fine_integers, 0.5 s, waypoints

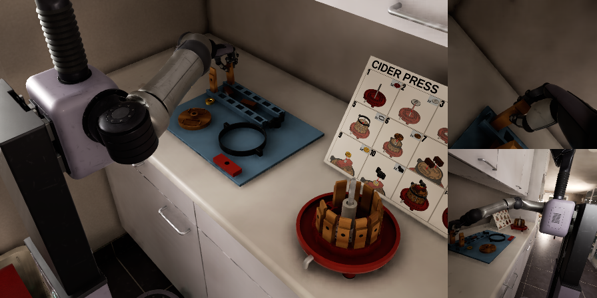R 616 213 90, 31 -1 -95, 95 -2 31, 10, tips 13 27 104, 20 49 106, 5 50 105, -9 34 51. Base. Camera -233 -891 868, 46 63 -63, 78 -63 -7
61649,21274,9012,20661,20285,3224,1022,1266,2678,10439,2014,4921,10567,534,5000,10497,-878,3376,5142,0,0,0

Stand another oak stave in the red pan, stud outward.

57814,15548,13561,22142,18578,2973,0,1383,3870,10084,1867,4243,10354,503,4521,10303,-878,3476,4844,8,-22,-3
